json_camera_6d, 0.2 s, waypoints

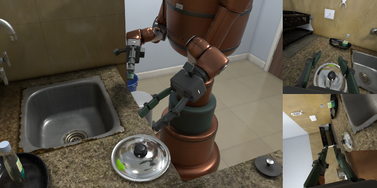R -43 -88 969, -4 68 -73, -5 73 68, 31. L 31 71 722, -75 64 -17, -53 -41 74, 68. Camera 1540, 1 -82 -58
{"right": {"position": [-0.043, -0.088, 0.969], "rotation": [-0.998, -0.070, -0.004, -0.055, 0.731, 0.680], "gripper": 0.031}, "left": {"position": [0.031, 0.071, 0.722], "rotation": [-0.406, -0.645, -0.648, -0.526, -0.415, 0.742], "gripper": 0.068}}

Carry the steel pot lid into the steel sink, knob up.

{"right": {"position": [-0.043, -0.064, 0.987], "rotation": [-0.997, -0.071, -0.005, -0.055, 0.731, 0.680], "gripper": 0.031}, "left": {"position": [0.030, 0.096, 0.740], "rotation": [-0.406, -0.644, -0.648, -0.527, -0.414, 0.742], "gripper": 0.068}}
